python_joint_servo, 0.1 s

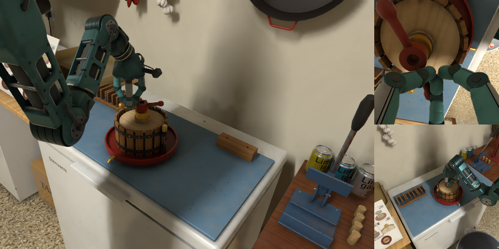R joints -11 10 123 -23 -98 -153, 447 27 185, 0 0 -100, -90 45 0, 2, tips 0 -10 153, 10 6 153, -6 3 151. Torso joints 812. Base. Camera -188 -418 611, 78 31 -54, 41 -91 8
arm.servo_j([-0.193, 0.168, 2.140, -0.406, -1.706, -2.669])
arm.gripper.move(0.002)
arm.move_thumb(0.000, -0.010, 0.153)
arm.move_index(0.010, 0.006, 0.153)
arm.move_middle(-0.006, 0.003, 0.151)
torso.move(0.812)
base.move(0.000, 0.000, 0.000)

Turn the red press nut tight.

arm.servo_j([-0.210, 0.272, 1.972, -0.405, -1.653, -2.634])
arm.gripper.move(0.005)
arm.move_index(0.009, 0.006, 0.153)
arm.move_middle(-0.009, 0.006, 0.152)
